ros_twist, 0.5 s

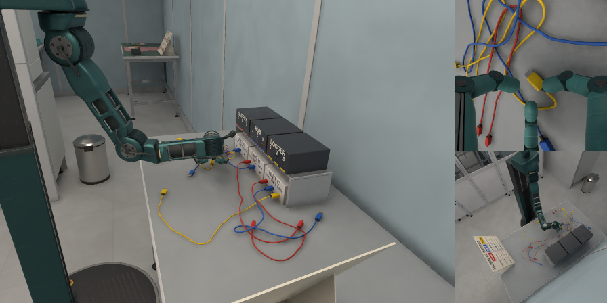R 524 -44 32, 28 53 -80, -38 -71 -60, 34, tips 0 -25 136, 22 13 136, -22 12 136. Base. Camera -25 -1034 596, 48 77 -42, 85 -52 3

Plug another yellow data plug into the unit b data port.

twist: {linear: {x: 0.005, y: 0.028, z: -0.039}, angular: {x: 0.00, y: 0.01, z: -0.03}}
gripper: {position: 0.038}
thumb: {thumb_x: 0.000, thumb_y: 0.000, thumb_z: 0.000}
index: {index_x: 0.000, index_y: 0.000, index_z: 0.000}
middle: {middle_x: 0.000, middle_y: 0.000, middle_z: 0.000}
cmd_vel: {linear: {x: 0.000, y: 0.000}, angular: {z: 0.000}}
